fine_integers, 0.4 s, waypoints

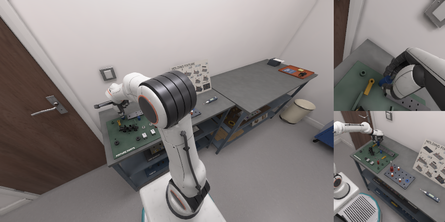R 669 141 70, -1 0 -100, 100 -2 -1, 18, tips 22 45 176, 34 85 178, 8 84 177, -14 58 82, -31 58 74. Base. Head -28 45. Camera 14 118 657, 63 -34 -70, -47 -88 0
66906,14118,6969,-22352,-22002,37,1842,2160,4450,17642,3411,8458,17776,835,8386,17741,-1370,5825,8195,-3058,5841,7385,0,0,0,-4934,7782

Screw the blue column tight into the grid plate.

66880,14050,9002,-22452,-21941,78,444,2265,5982,17189,3244,7573,17486,806,7620,17387,-1425,6166,7932,-3058,5941,7185,42,-21,10,-4918,7779
